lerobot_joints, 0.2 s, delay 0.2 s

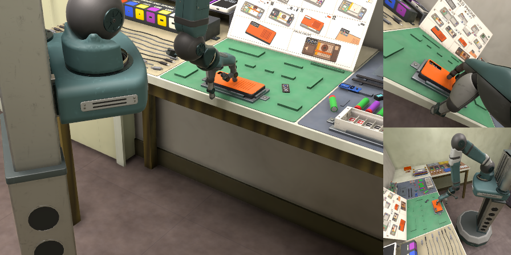R joints -30 47 139 -56 5, 427 233 26, 17 16 -97, 88 43 22, 51, tips 15 1 125, 15 92 125, 6 43 74. Torso joints 694. Base. Camera -99 -1131 767, 26 82 -51, 95 -30 0
{"j1.pos": -30.0, "j2.pos": 47.3, "j3.pos": 138.6, "j4.pos": -56.0, "j5.pos": 5.0, "grip.pos": 53, "thumb_x.pos": 15.1, "thumb_y.pos": 1.5, "thumb_z.pos": 124.6, "index_x.pos": 15.2, "index_y.pos": 91.8, "index_z.pos": 125.3, "middle_x.pos": 6.3, "middle_y.pos": 43.3, "middle_z.pos": 74.0, "t1.pos": 694.1, "forward.pos": 0.0, "left.pos": 0.0, "turn_left.pos": 0.0}

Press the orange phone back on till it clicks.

{"j1.pos": -29.9, "j2.pos": 42.4, "j3.pos": 134.2, "j4.pos": -46.6, "j5.pos": 4.0, "grip.pos": 53, "thumb_x.pos": 14.8, "thumb_y.pos": 2.3, "thumb_z.pos": 124.8, "index_x.pos": 15.4, "index_y.pos": 90.5, "index_z.pos": 125.0, "middle_x.pos": 6.3, "middle_y.pos": 43.2, "middle_z.pos": 74.1, "t1.pos": 694.1, "forward.pos": 0.0, "left.pos": 0.0, "turn_left.pos": 0.0}
